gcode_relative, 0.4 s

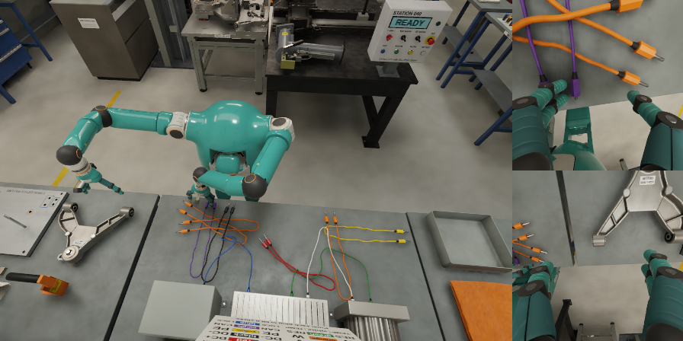R 343 -503 1083, -1 0 -100, 0 -100 0, 126, tips 0 -75 146, 12 74 147, -12 74 147. L 234 -150 855, 1 -19 -98, -10 -98 19, 87, tips 0 53 145, 12 -52 147, -12 -52 147. Base. Camera 843 191 1972, -59 -5 -80, -8 100 0

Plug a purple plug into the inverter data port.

T2 G91 G1 X1.6 Y17.7 Z-3.1 A0.0 B0.0 C0.0 S87.8
